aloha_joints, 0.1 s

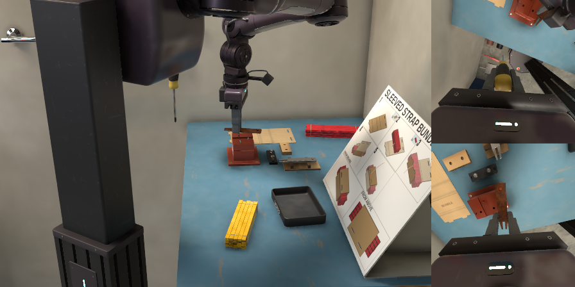R joints 78 17 -104 93 -72 -13 53, 417 -26 114, 1 0 -100, -93 -37 -1, 19. L joints 116 43 -118 126 -71 9 131, 379 158 267, 0 0 -100, -64 -77 0, 29. Torso joints 910. Base. Camera -843 -795 707, 76 51 -40, 55 -84 -2
[2.017, 0.742, -2.066, 2.204, -1.231, 0.152, 2.287, 0.26, 1.364, 0.302, -1.822, 1.624, -1.261, -0.226, 0.933, 0.17, 0.910, 0.000, 0.000, 0.000]

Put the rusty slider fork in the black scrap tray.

[2.017, 0.744, -2.067, 2.204, -1.231, 0.152, 2.286, 0.00, 1.360, 0.460, -1.838, 1.785, -1.254, -0.263, 1.156, 0.01, 0.910, 0.000, 0.000, 0.000]
